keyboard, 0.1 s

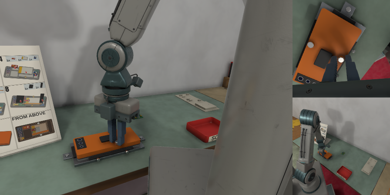R -66 281 431, 1 100 0, 87 -1 -48, 16. Base. Camera 325, 2 34 94, 100 -5 0

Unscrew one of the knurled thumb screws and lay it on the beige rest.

> e12
